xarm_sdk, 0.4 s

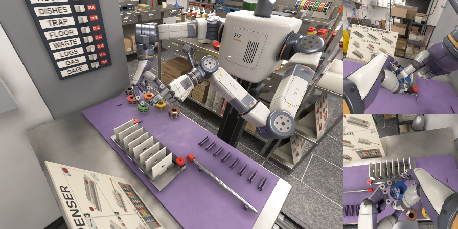R 601 -91 202, -20 64 -74, 80 -33 -50, 73, tips 15 3 124, 24 90 125, 6 91 125, -10 40 62, -22 40 55. L 592 -80 202, 48 -59 -64, -86 -47 -21, 34, tips 15 -13 125, 15 -79 126, 6 -44 64, -10 -40 57, -21 -40 52. Base. Camera 930 323 568, -55 -53 -65, -71 70 4
right.set_servo_cartesian([600.7, -90.6, 202.2, -146.1, -26.9, 50.9])
right.set_gripper_position(644)
right.move_thumb(14.9, 2.8, 124.3)
right.move_index(23.5, 90.3, 125.1)
right.move_middle(6.3, 90.7, 125.2)
right.move_ring(-10.0, 40.5, 62.1)
right.move_little(-21.8, 39.8, 55.5)
left.set_servo_cartesian([592.0, -80.2, 202.0, -161.5, -47.3, -75.2])
left.set_gripper_position(300)
left.move_thumb(14.5, -12.5, 124.5)
left.move_index(14.8, -79.0, 125.5)
left.move_middle(6.2, -43.9, 64.3)
left.move_ring(-9.7, -40.2, 57.5)
left.move_little(-21.2, -40.0, 51.8)
base.move(0.0, 0.0, 0.0)

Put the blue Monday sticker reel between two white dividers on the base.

right.set_servo_cartesian([596.4, -129.8, 224.4, -150.7, -26.5, 59.1])
right.set_gripper_position(646)
right.move_thumb(14.6, 2.3, 124.3)
right.move_index(23.5, 90.4, 125.0)
right.move_middle(6.2, 91.1, 125.2)
right.move_ring(-10.0, 40.2, 65.7)
right.move_little(-21.6, 39.7, 58.3)
left.set_servo_cartesian([604.5, -65.6, 199.0, -163.5, -42.4, -76.0])
left.set_gripper_position(167)
left.move_thumb(15.2, -25.9, 123.3)
left.move_index(16.2, -65.3, 124.2)
left.move_middle(6.2, -44.4, 63.2)
left.move_ring(-10.0, -41.5, 56.3)
left.move_little(-21.0, -40.7, 51.2)
base.move(0.0, 0.1, 0.0)
